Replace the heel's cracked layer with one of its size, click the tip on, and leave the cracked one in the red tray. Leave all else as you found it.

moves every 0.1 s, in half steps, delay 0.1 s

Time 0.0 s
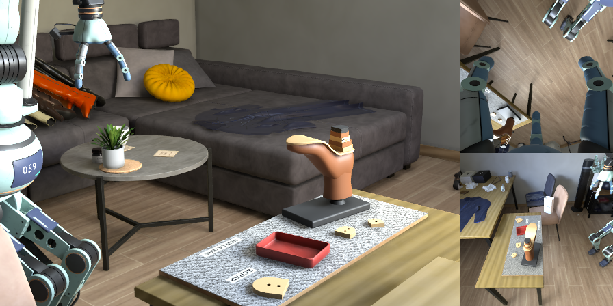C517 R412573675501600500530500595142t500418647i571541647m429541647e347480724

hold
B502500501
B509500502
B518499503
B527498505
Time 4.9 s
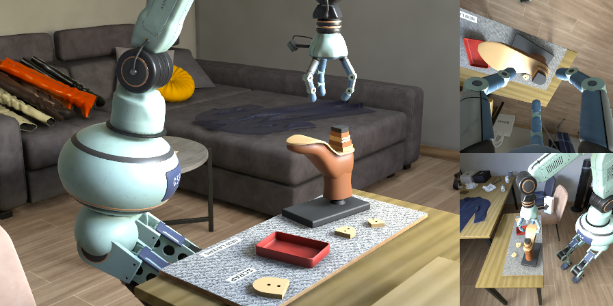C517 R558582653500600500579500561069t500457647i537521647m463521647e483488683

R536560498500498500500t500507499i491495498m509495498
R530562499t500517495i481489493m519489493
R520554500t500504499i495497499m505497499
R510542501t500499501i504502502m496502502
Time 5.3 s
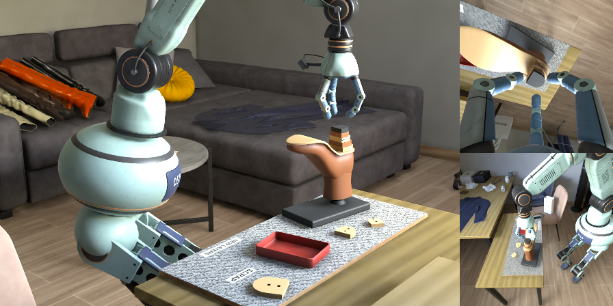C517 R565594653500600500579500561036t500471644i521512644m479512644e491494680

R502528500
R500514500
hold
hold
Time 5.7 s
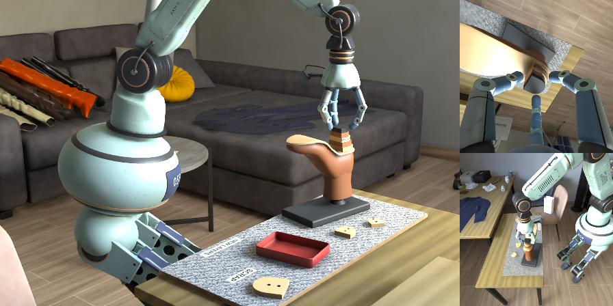C517 R566599653500600500579500561050t500467647i529516647m471516647e495496679

hold
R502508496t500505500i495497500m505497500
R507514495
R506512497t500505500i495497500m505497500
Rt500505500i495497500m505497500
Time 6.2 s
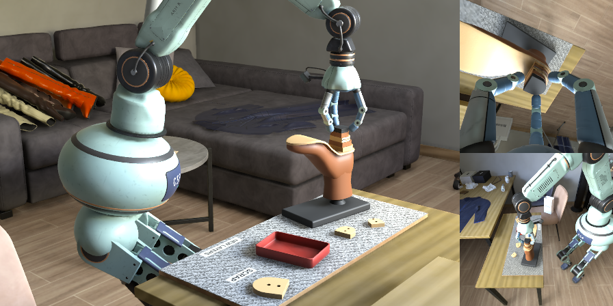C517 R567601652500600500579500561044t500470647i526515647m474515647e496497678

Rt500505500i495497500m505497500
Rt500505500i495497500m505497500
Rt500505500i495497500m501500499
Rt500501500i497499500
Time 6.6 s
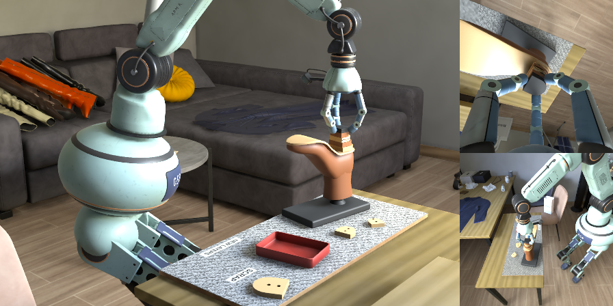C517 R567601652500600500579500561033t500476647i521512647m477513648e496497678

Rt500510496i487493494m515492493
Rt500517492i478487487m525485487
Rt500519491i476486485m527484485
Rm525485486
Ri477488486
R500498500
R500496500
R500494500
R500492500t500519490i475487485m526484485
R500490500t500522489i472486482m529482482
R500488500t500524487i470484479m531481479
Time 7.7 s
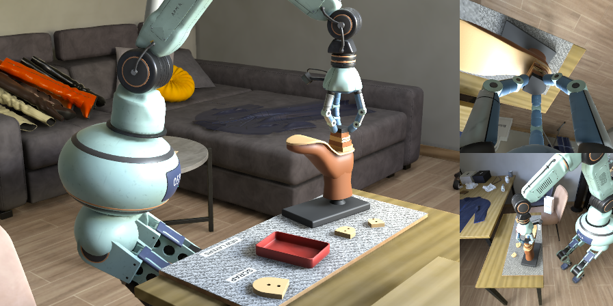C517 R567601652500600500579500561029t500478646i519510646m479512647e496497678

R500486500t500525486i468484477m533480477
R498490500t500523488i472485481m530482481
R500494500t500517492i478488487m525485486
R500492500
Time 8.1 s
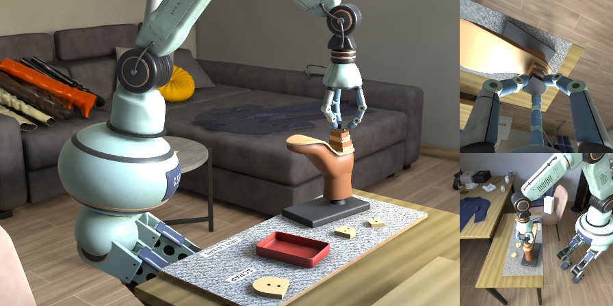C517 R567599652501600500579500561028t500478646i518510646m479512647e495497679

R500490500
R500490500
R500494500
hold
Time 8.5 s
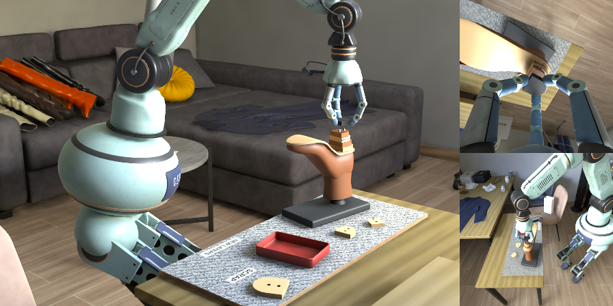C517 R567597652500600500579500561029t500478646i518510646m479512647e495496679

hold
R504486498500502500500t500516493i480490489m522486488
R515476496500504500500t500513495i484492492m518489491
R541486491500510500500t500510496i487493494m516490493
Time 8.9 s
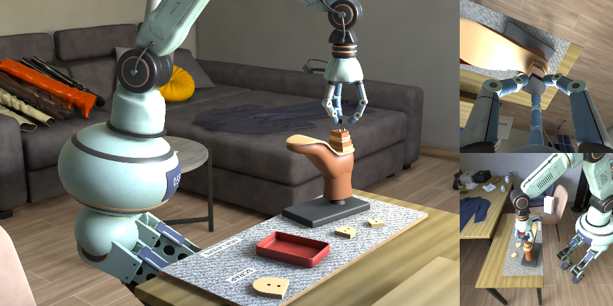C517 R568594652500600500580500560029t500478646i518511646m478511647e495496679

R566508485500514500500t500509496i489494495m514492494
R583532481500518500500i490495495m513493494
R585554479500522500500
R574572482500524500500i489495495m514492494
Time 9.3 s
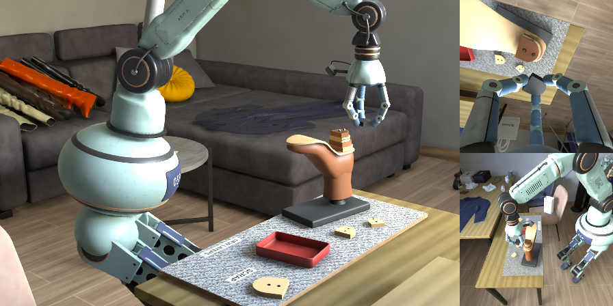C517 R585600648499600500587500549030t500477646i518511646m478512647e508509674

R564584485500524498500
R552594488498526498500
R541602491498526498500t500508497i490495496m512492495
R529606493500526498500
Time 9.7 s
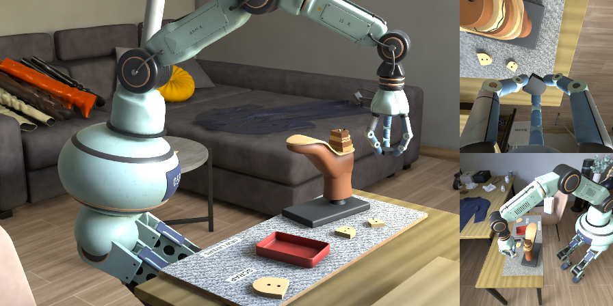C517 R596617646499600500594501534030t500477646i518511646m478512647e518523671

R521606494500524498500m512493495
R513600495498520498500i491495496
R506592499498516498500
R502572500500510498500t500507497
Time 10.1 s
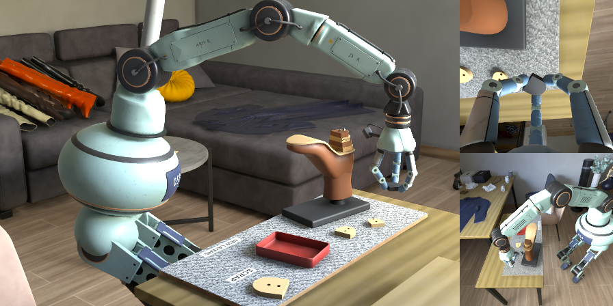C517 R601642644500600500599500516030t500477646i519511646m478512647e527542668

R500548500
R498526500500502500500t500506498i493496497m510494496
Rt500505498i494497498m508495497
hold
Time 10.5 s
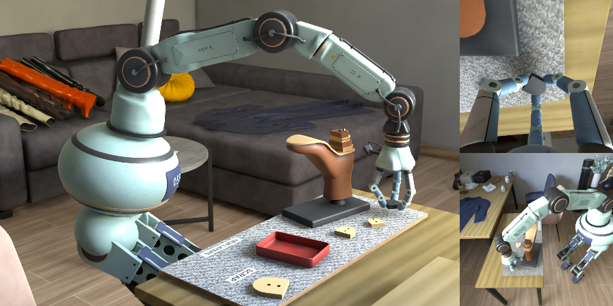C517 R601649644500600500599500513030t500477646i519511646m478512647e528546668

Ri494497498m509495496
hold
R500504500
R500508500
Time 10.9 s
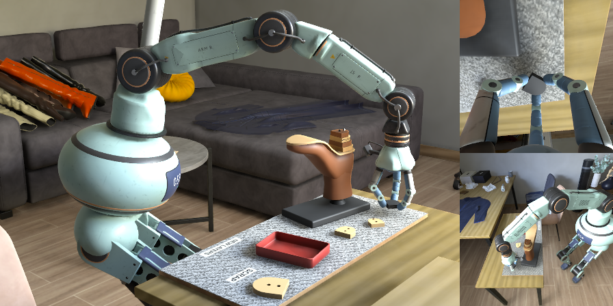C517 R600649644500600500599500513031t500477646i519511647m478512647e528546668

R500510500
R500512500
R500512500
R500510500
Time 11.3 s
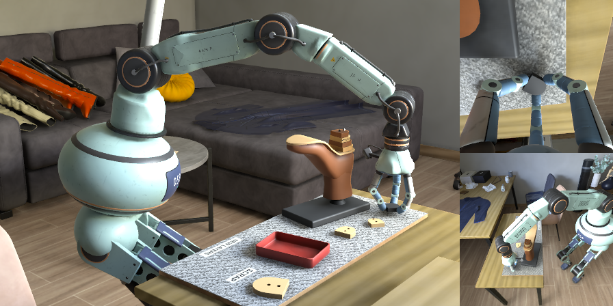C517 R600651644500600500599500513031t500477646i519511647m479512647e529547668

R502510500
R502510500
R500500500
Rt500507497i493498497m509495497
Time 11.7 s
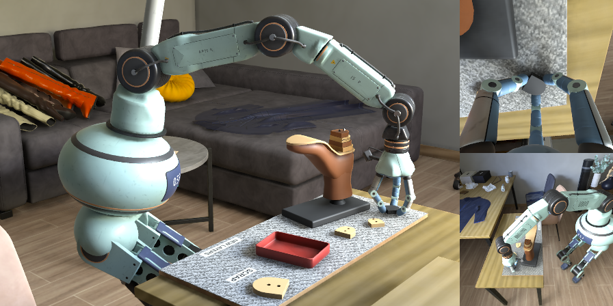C517 R601652644500600500599500513031t500476646i519510647m479512646e529548668

hold
hold
hold
R500500500
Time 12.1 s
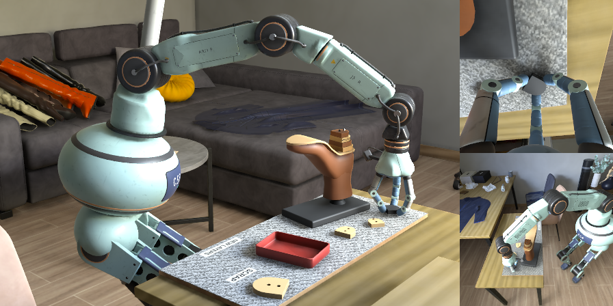C517 R601652644500600500599500514031t500477646i519511646m479512647e529548668

Rt500505499i494498498m506496498
Rt500502499i498499499m502498499
R500498500t500499500i501500500m499500500
R500492500t500497500i503502500m497502500
R500482500t500495500i505503500m496502500
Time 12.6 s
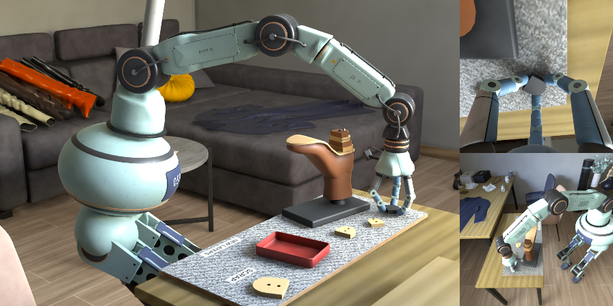C517 R600652644500600500599500514033t500475646i520511646m477513647e529548668

R500462500500496500500t500482500i516510500m486509499
R498442500500492500500t500485500i514508500m488507499
R494422501500488500500t500490500
R492408503500484500500m497502500
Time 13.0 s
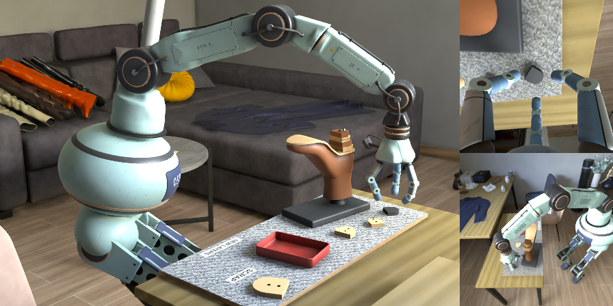C517 R600642645500600500598500518062t500460646i533519647m466519646e527542668

R485400504500480500500
R479400506500478500500
R471404507500478502500
R463404508500476502500
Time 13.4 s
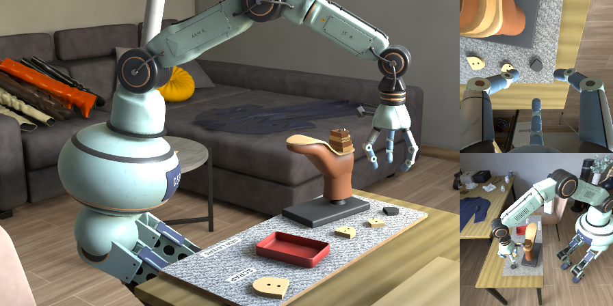C517 R595617646501600499594499535066t500459646i536520646m464521647e519523671

R452412511502476502500
R444416514502476500500
R434426515500478500500
R428434516500480502500
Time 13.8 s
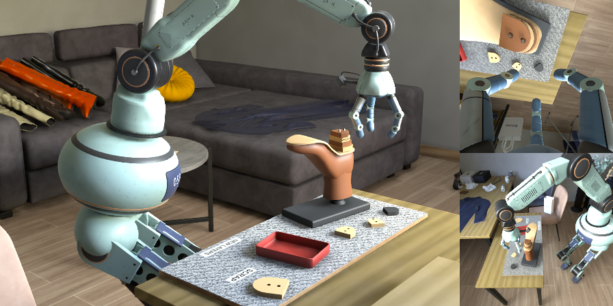C517 R585601648501600500587499549066t500459646i536520646m464521647e510510674

R426450518500482502500
R432470516502486502500
R450492512502490502500
R473508507500494502500
